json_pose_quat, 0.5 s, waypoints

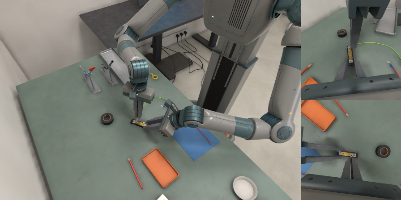R 580 -67 51, 12 5 -99, 43 -90 0, 4. L 573 -7 20, 30 -65 -69, -91 -43 1, 24. Camera 896 358 809, -43 -46 -78, -74 68 0
{"right": {"position": [0.580, -0.067, 0.051], "rotation": [0.014, -0.974, -0.218, -0.064], "gripper": 0.004}, "left": {"position": [0.573, -0.007, 0.020], "rotation": [0.212, 0.777, -0.492, 0.329], "gripper": 0.024}}

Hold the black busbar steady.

{"right": {"position": [0.580, -0.066, 0.046], "gripper": 0.000}, "left": {"gripper": 0.010}}
